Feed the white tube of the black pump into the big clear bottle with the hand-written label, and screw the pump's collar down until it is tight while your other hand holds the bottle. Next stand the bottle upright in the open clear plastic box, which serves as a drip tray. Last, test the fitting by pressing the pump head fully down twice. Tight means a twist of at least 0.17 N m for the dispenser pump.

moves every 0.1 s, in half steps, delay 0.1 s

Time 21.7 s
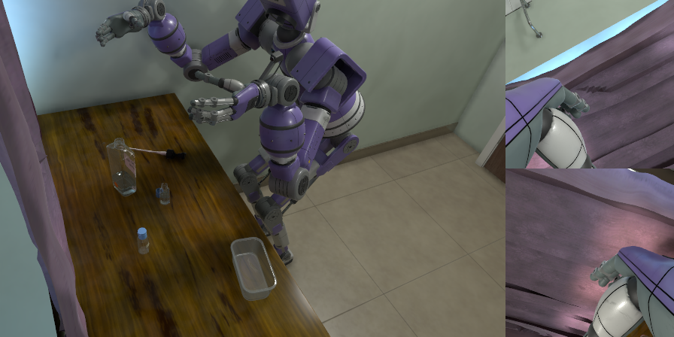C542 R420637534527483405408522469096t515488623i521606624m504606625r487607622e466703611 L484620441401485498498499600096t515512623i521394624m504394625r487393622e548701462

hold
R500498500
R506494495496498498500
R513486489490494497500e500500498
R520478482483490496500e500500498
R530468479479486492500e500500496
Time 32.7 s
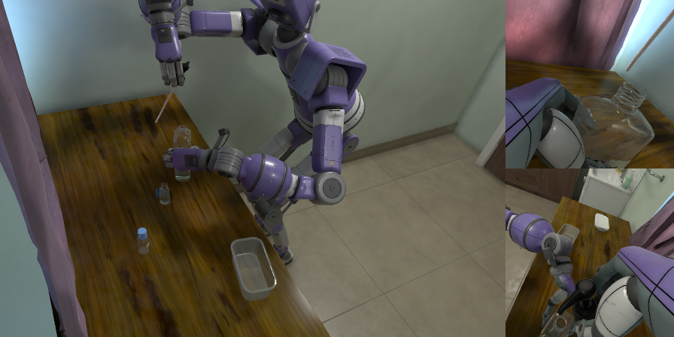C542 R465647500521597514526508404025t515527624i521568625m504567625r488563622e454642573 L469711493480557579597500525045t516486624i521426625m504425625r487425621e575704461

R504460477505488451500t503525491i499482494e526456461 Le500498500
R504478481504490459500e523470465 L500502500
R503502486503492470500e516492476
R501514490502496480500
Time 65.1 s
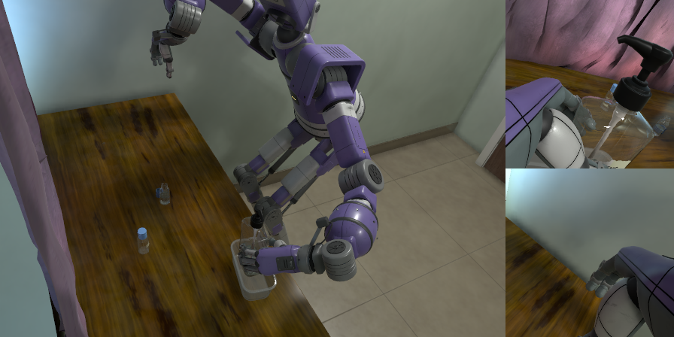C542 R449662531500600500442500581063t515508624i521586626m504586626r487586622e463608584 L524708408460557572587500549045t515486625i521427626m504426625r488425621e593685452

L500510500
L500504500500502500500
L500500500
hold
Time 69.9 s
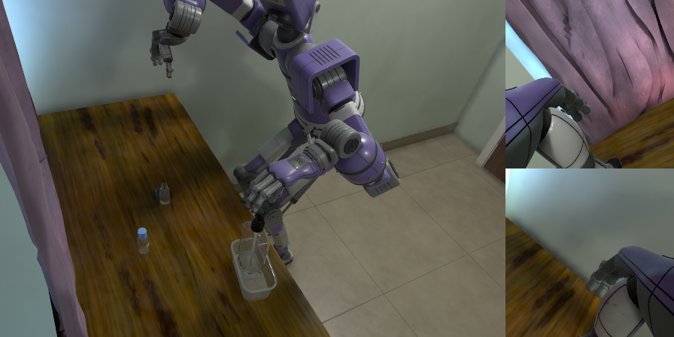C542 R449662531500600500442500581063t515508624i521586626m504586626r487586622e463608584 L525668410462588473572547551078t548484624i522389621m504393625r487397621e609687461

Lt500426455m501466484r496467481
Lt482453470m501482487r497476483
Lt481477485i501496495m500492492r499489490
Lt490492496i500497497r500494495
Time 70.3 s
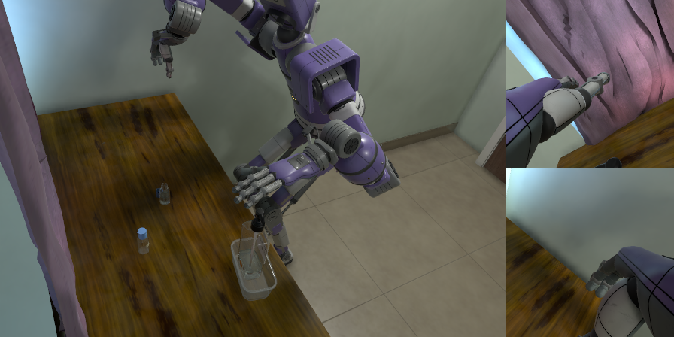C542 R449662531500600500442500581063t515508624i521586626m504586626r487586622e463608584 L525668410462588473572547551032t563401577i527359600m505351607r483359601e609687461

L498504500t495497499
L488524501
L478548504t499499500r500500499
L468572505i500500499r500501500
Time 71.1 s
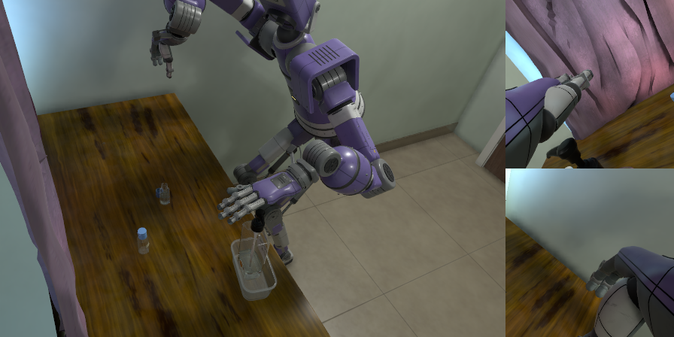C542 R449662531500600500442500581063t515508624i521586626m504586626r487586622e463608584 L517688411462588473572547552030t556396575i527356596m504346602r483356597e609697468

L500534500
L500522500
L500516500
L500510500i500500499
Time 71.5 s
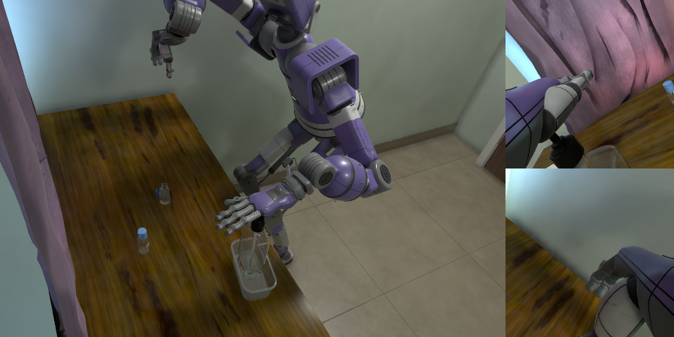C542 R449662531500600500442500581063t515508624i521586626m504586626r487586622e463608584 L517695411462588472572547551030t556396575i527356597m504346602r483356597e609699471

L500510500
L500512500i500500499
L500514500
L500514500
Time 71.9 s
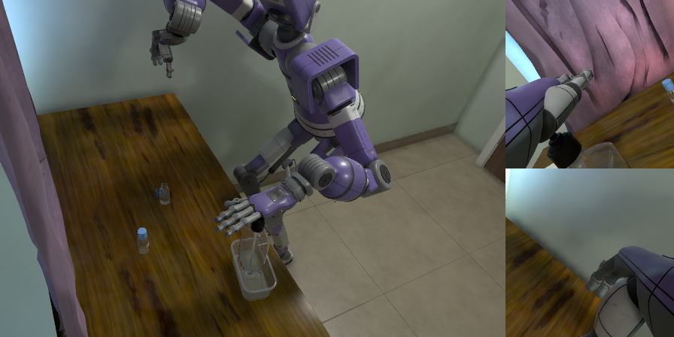C542 R449662531500600500442500581063t515508624i521586626m504586626r487586622e463608584 L517696412462588472572547551030t556396575i527357596m504346602r483356597e609699471

L500514500
L500516500
L500516500
L500516500
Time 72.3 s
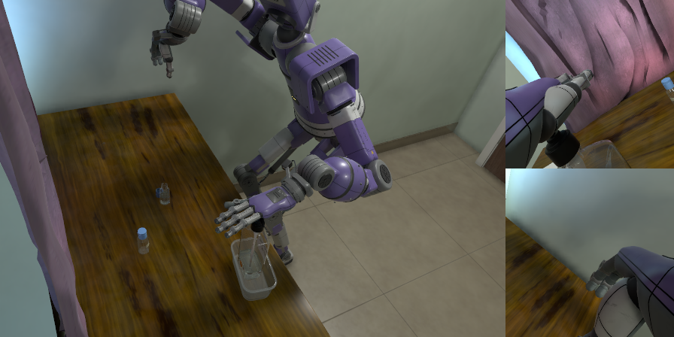C542 R449662531500600500442500581063t515508624i521586626m504586626r487586622e463608584 L517697412462588472572547551030t556396575i527357596m504346602r483356597e610700472

L498518500
L498520500
L500520500
L500522500
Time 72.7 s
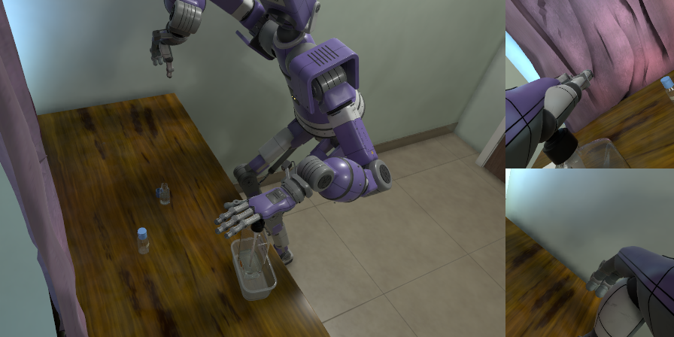C542 R449662531500600500442500581063t515508624i521586626m504586626r487586622e463608584 L517698411462588472572547551030t556396575i527357596m504346602r483356597e610700472

L500522500
L500524500
L500524500
hold
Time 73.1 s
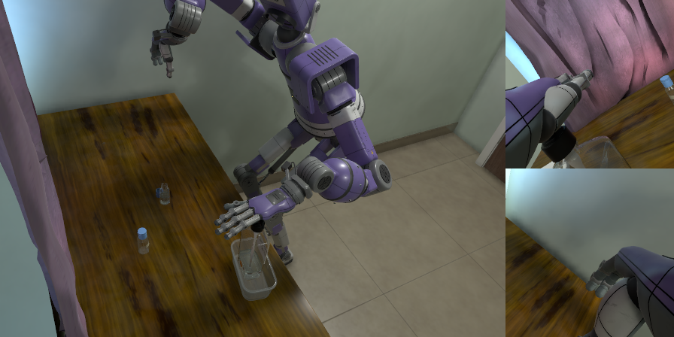C542 R449662531500600500442500581063t515508624i521586626m504586626r487586622e463608584 L517698411462588472572547551030t556396575i527357596m504346602r483356597e610700472

hold
L498518500
L498512500
L500504500
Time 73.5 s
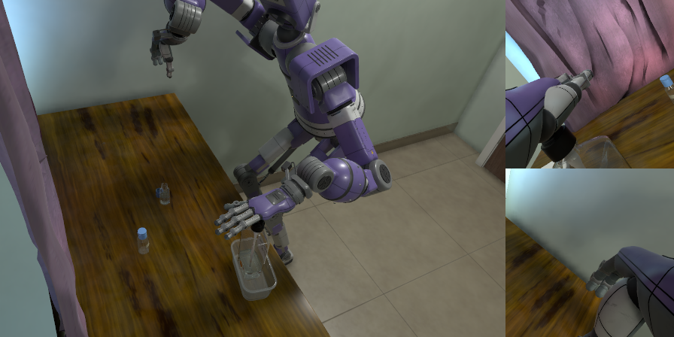C542 R449662531500600500442500581063t515508624i521586626m504586626r487586622e463608584 L517698412463588472572547551030t556396575i527357596m504346602r483356597e610700472

L500496500
L498494500
L498494500
L500494500
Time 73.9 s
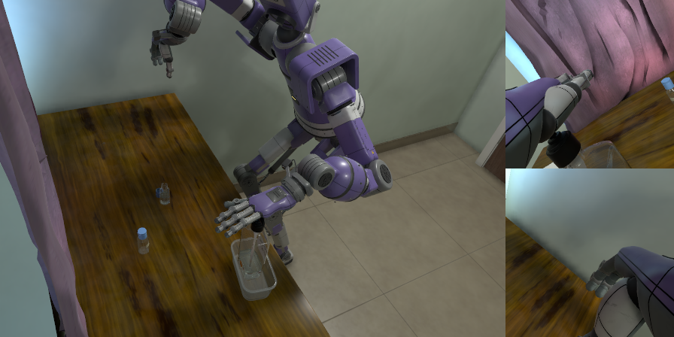C542 R449662531500600500442500581063t515508624i521586626m504586626r487586622e463608584 L517696412462588472572547551030t556396575i527357596m504346602r483356597e609699471

L500494500
hold
hold
L500502500
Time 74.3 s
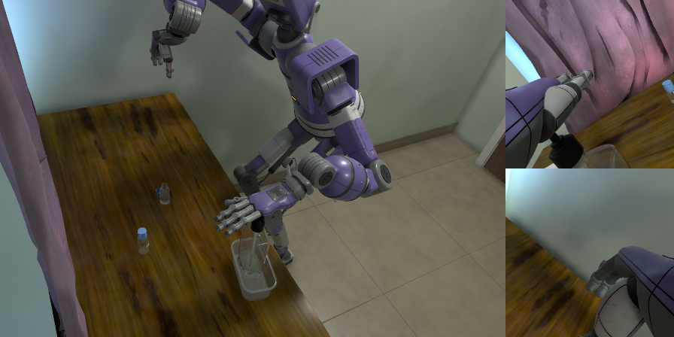C542 R449662531500600500442500581063t515508624i521586626m504586626r487586622e463608584 L517695412462588473572547551030t556396575i527357596m504346602r483356597e609699471

L500504500
L500506500
L500508500
L500508500
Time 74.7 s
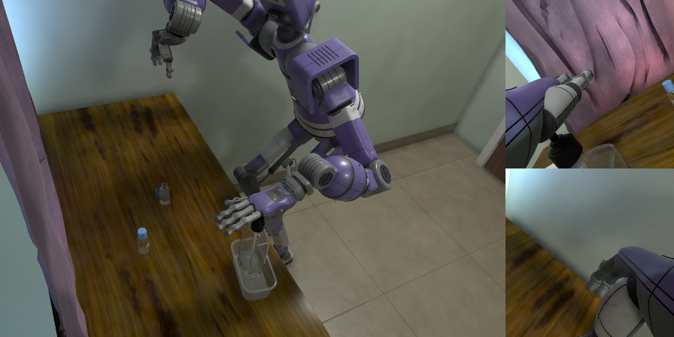C542 R449662531500600500442500581063t515508624i521586626m504586626r487586622e463608584 L517695412462588472572547551030t556396575i527357596m504346602r483356597e609699471

L500510500
hold
L500512498
L500512498
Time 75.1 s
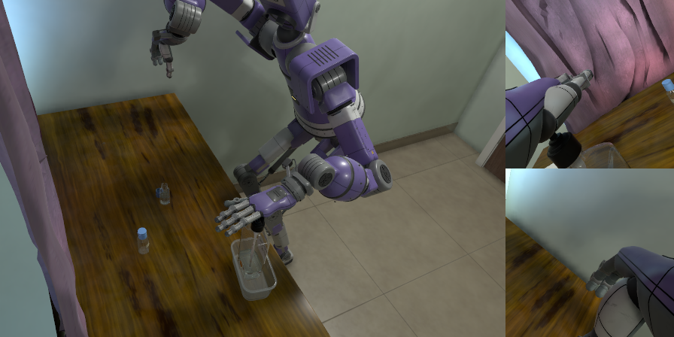C542 R449662531500600500442500581063t515508624i521586626m504586626r487586622e463608584 L517696412462588472572547551030t556396575i527357596m504346602r483356597e610699471

L500514500
hold
L500514500
L500514500
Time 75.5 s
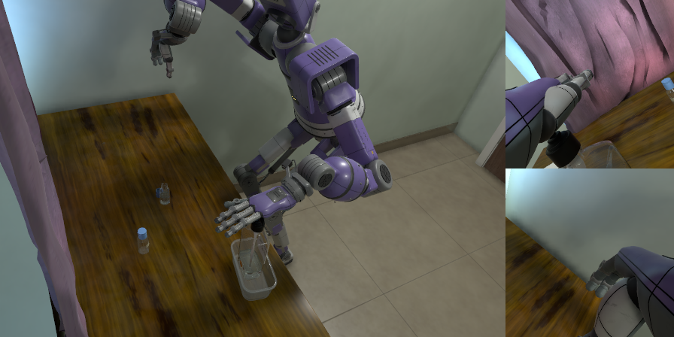C542 R449662531500600500442500581063t515508624i521586626m504586626r487586622e463608584 L517696412462588472572547551030t556396575i527357596m504346602r483356597e610699471

L498516500
L498516500
L500516500
L500518500
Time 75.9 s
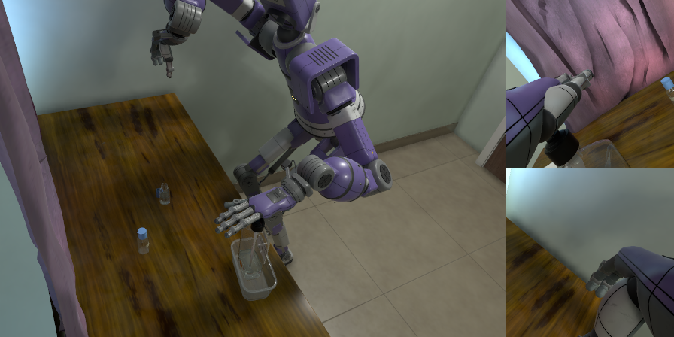C542 R449662531500600500442500581063t515508624i521586626m504586626r487586622e463608584 L517697412462588472572547551030t556396575i527357596m504346602r483356597e610700472

L498518500
L500520500
L500520500
L498520500
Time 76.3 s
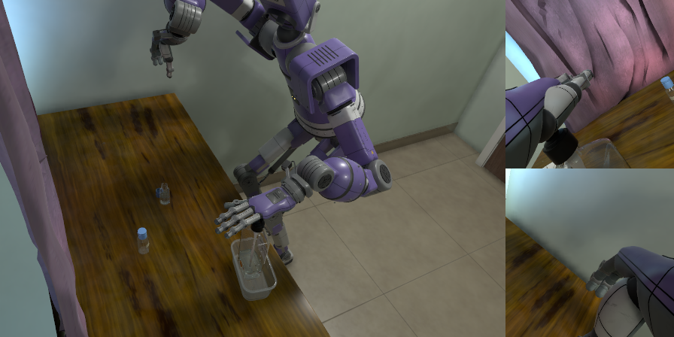C542 R449662531500600500442500581063t515508624i521586626m504586626r487586622e463608584 L517698412462588472572547551030t556396575i527357596m504346602r483356597e610700472

L498520500
L500522500
L500524500
L500524500
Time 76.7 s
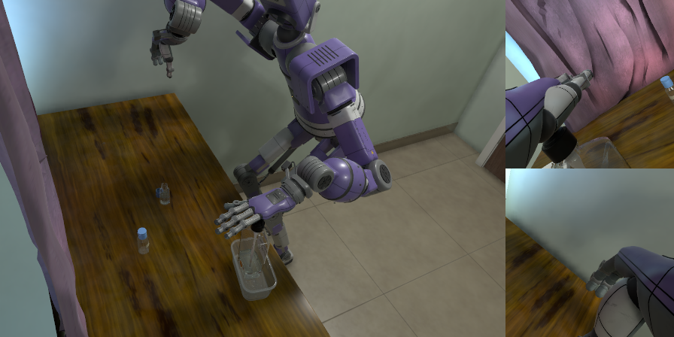C542 R449662531500600500442500581063t515508624i521586626m504586626r487586622e463608584 L517698412462588472572547551030t556396575i527357596m504346602r483356597e610700472

L500526500
hold
hold
L498518500
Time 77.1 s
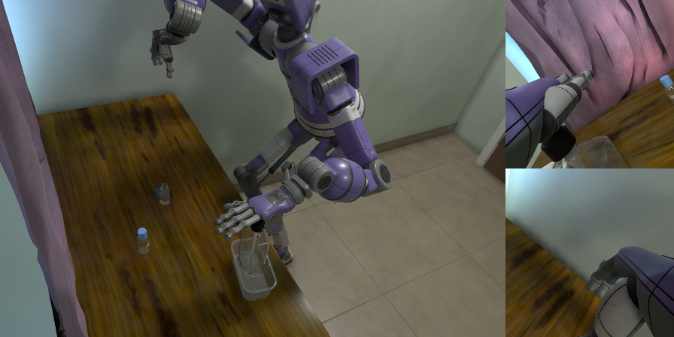C542 R449662531500600500442500581063t515508624i521586626m504586626r487586622e463608584 L517698412462588472572547551030t556396575i527357596m504346602r483356597e610700472

L498512500
L498504500
L500498500
L498494500
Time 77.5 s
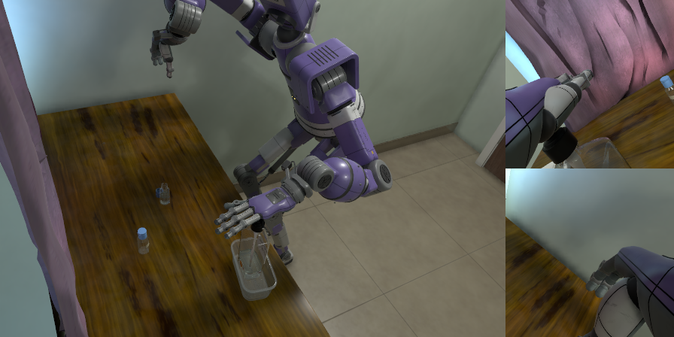C542 R449662531500600500442500581063t515508624i521586626m504586626r487586622e463608584 L517697412463588472572547551030t556396575i527357596m504346602r483356597e610699471

L498494498
L500494498
L500492500
L500488500
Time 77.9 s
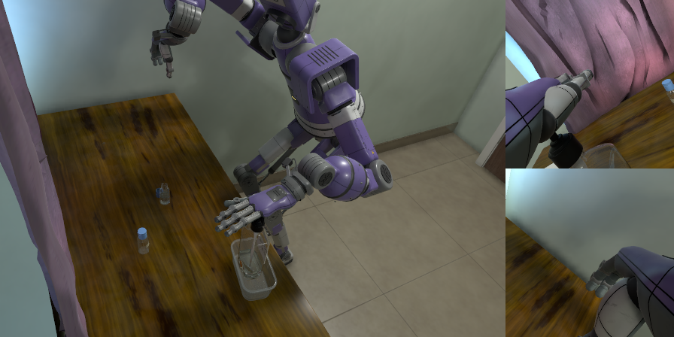C542 R449662531500600500442500581063t515508624i521586626m504586626r487586622e463608584 L517695411462589473572547551030t556396575i527357596m504346602r483356597e609699471

L500480500
L502462502498500502500
L509444507498500504500
L528434521493500511500
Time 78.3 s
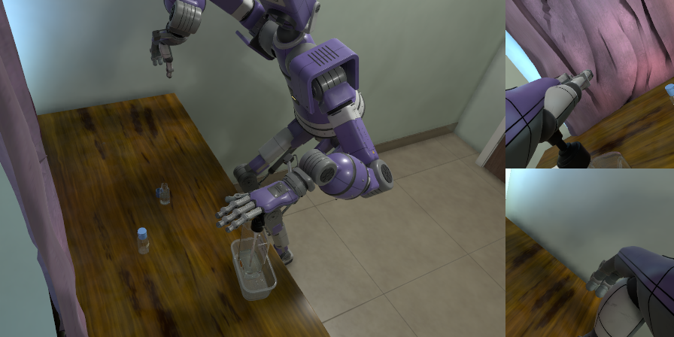C542 R449662531500600500442500581063t515508624i521586626m504586626r487586622e463608584 L518689412461588472571548551030t556396575i527357596m504346602r483356597e609696468

L546430533488500517500
L548446533488500517500
L539462528489500513500
L522482516493500509500
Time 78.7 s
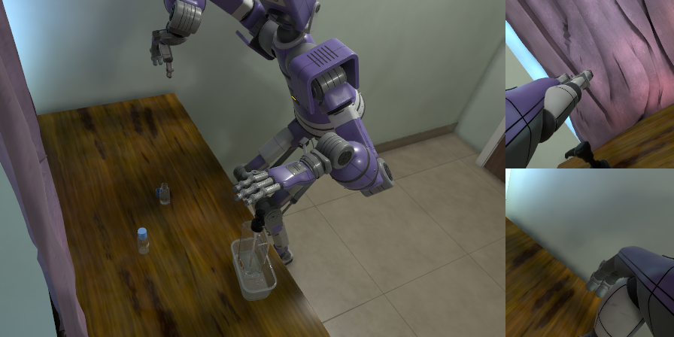C542 R449662531500600500442500581063t515508624i521586626m504586626r487586622e463608584 L526676418452581465565559547030t556396574i527357596m504346602r483356597e612701476

hold
hold
hold
hold
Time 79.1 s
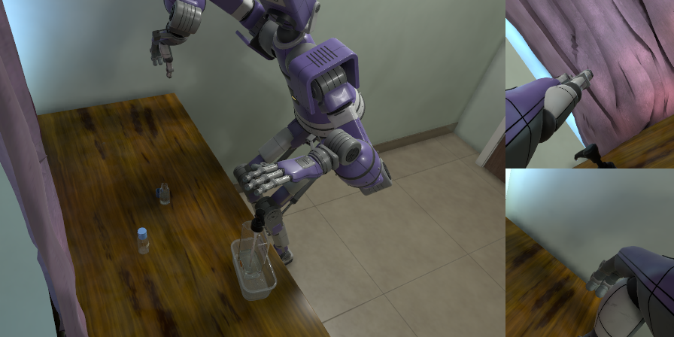C542 R449662531500600500442500581063t515508624i521586626m504586626r487586622e463608584 L527674419450578463564562546030t556396574i527357596m504346602r483356597e612702477

hold
hold
hold
hold
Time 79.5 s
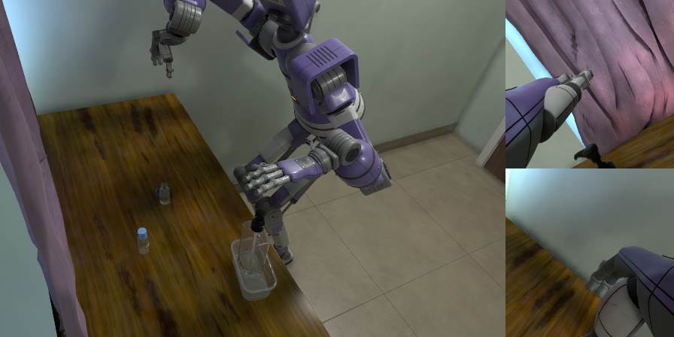C542 R449662531500600500442500581063t515508624i521586626m504586626r487586622e463608584 L527674419450578464564562546030t556396574i527357596m504346602r483356597e612702477

hold
hold
hold
hold
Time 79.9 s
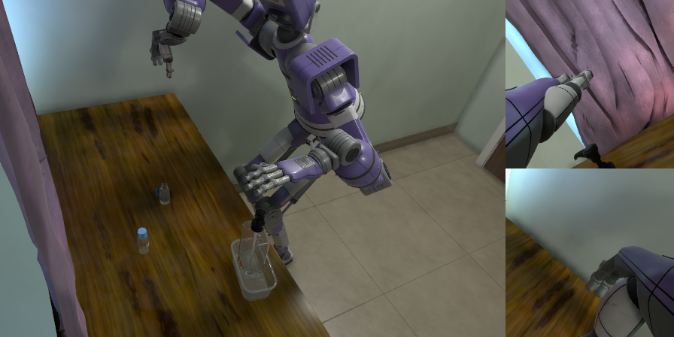C542 R449662531500600500442500581063t515508624i521586626m504586626r487586622e463608584 L527674419450578464564562546030t556396574i527357596m504346602r483356597e612702477

hold
hold
hold
hold
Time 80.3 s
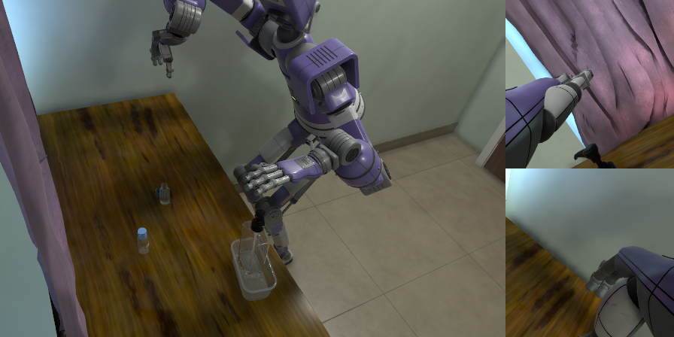C542 R449662531500600500442500581063t515508624i521586626m504586626r487586622e463608584 L527674419450578464564562546030t556396574i527357596m504346602r483356597e612702477

hold
hold
hold
hold
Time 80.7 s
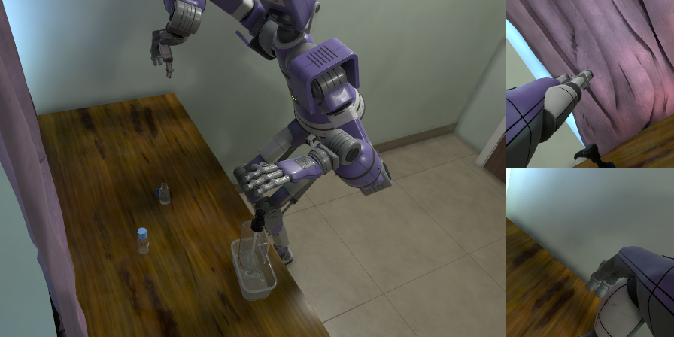C542 R449662531500600500442500581063t515508624i521586626m504586626r487586622e463608584 L527674419450578464564562546030t556396574i527357596m504346602r483356597e612702477

done
